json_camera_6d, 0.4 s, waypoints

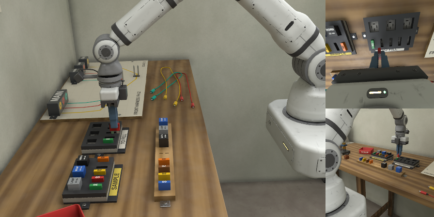R -143 42 1089, 4 91 41, -1 -41 91, 8. Camera 558, -4 -91 -41
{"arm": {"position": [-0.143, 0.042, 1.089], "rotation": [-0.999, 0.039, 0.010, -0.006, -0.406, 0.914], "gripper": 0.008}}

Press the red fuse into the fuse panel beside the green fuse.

{"arm": {"position": [-0.161, 0.057, 1.106], "rotation": [-0.999, 0.033, 0.008, -0.006, -0.408, 0.913], "gripper": 0.000}}
